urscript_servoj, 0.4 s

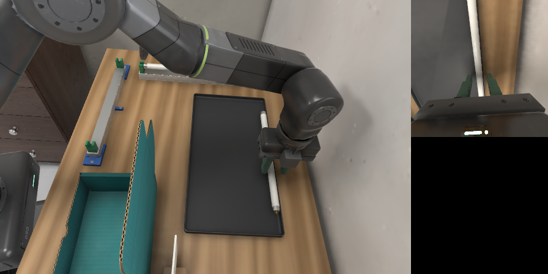R joints 1 60 49 0 70 -75, 732 -78 37, 0 0 -100, 96 -28 0, 34. Torso joints 394. Camera 462 -330 567, 20 56 -80, 97 -25 7
servoj([0.0196, 1.0539, 0.8586, -0.0002, 1.2269, -1.3078])
rq_move(176)
set_torso([0.394])

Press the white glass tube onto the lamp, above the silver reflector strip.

servoj([0.0204, 1.0667, 0.8674, -0.0002, 1.2059, -1.3086])
